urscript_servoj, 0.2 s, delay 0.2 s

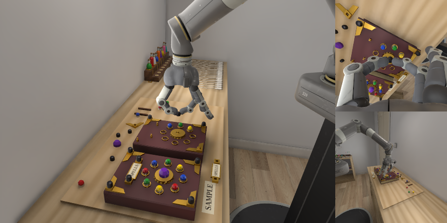R joints -27 58 -69 117 47 70 86, 487 -211 117, 0 0 -100, -100 5 0, 7, tips 0 -18 159, 30 97 175, 0 12 161, -30 103 173. Torso joints 798. Base. Camera 707 467 502, -22 -85 -47, -97 24 3
servoj([-0.4733, 1.0041, -1.2118, 2.0417, 0.8284, 1.2182, 1.5005])
rq_move(244)
set_thumb([0.000, -0.018, 0.159])
set_index([0.030, 0.097, 0.175])
set_middle([0.000, 0.012, 0.161])
set_ring([-0.030, 0.103, 0.173])
set_torso([0.798])
set_base([0.000, 0.000, 0.0000])

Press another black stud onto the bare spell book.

servoj([-0.7324, 0.9252, -1.2205, 2.2113, 0.8634, 1.1174, 1.4550])
rq_move(255)
set_thumb([0.000, 0.003, 0.145])
set_index([0.030, 0.095, 0.176])
set_middle([0.000, -0.020, 0.137])
set_ring([-0.030, 0.109, 0.170])
set_base([0.000, 0.000, 0.0005])
